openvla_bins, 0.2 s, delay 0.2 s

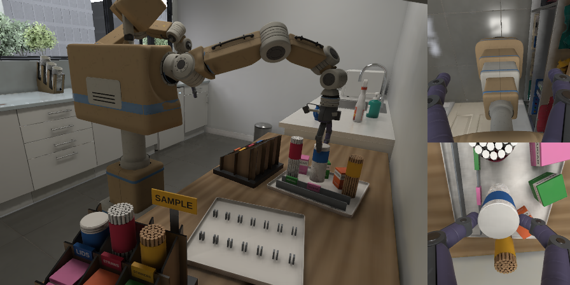R 389 14 929, -2 95 32, 64 -23 73, 47, tips 0 -33 146, 0 31 146. L -156 -252 1338, -3 95 32, 85 19 -49, 126, tips 0 75 146, 0 -74 147. Base. Camera 1309, 3 -95 -32

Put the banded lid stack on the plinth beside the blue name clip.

127 109 123 128 128 128 67 128 128 128 128 128 128 128 128 128 128 128 128 255 128 128 128 128 128 128 128 128 128
